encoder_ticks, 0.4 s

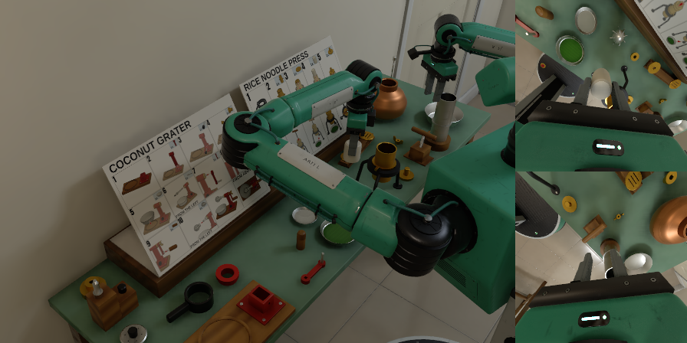R joints 96 63 -83 108 -84 100 -29, 543 -348 224, 1 1 -100, 97 -25 1, 35. L joints 101 24 -89 110 -79 92 -48, 483 25 220, 1 0 -100, 71 -71 0, 38. Torso joints 542. Base. Camera -373 916 1111, 64 -44 -63, -56 -83 0
3141,2760,1099,3276,1093,3184,1713,35,3198,2319,1039,3304,1146,3096,1499,38,542,0,0,2048

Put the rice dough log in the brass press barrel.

3141,2760,1099,3276,1093,3183,1713,35,3225,2186,1062,3223,1177,3107,1556,36,542,0,0,2048
